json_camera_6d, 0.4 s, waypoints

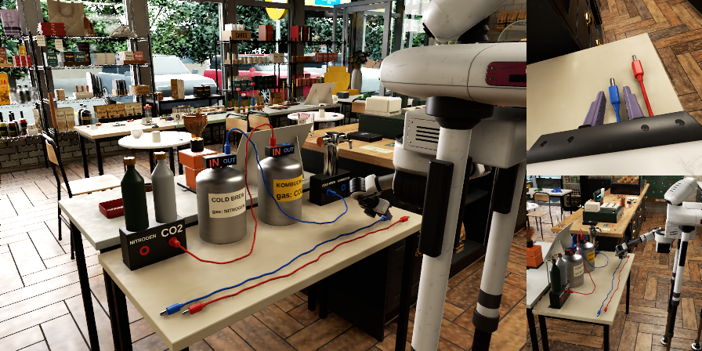R 467 152 1516, 60 47 64, 63 22 -75, 32. Base. Camera 614, -1 -96 -29
{"arm": {"position": [0.467, 0.152, 1.516], "rotation": [0.497, -0.853, 0.161, 0.626, 0.224, -0.747], "gripper": 0.032}, "base": [0.000, 0.000, 0.000]}

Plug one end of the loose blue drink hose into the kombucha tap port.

{"arm": {"position": [0.468, 0.157, 1.519], "rotation": [0.498, -0.852, 0.161, 0.626, 0.224, -0.747], "gripper": 0.000}, "base": [0.001, 0.000, 0.000]}
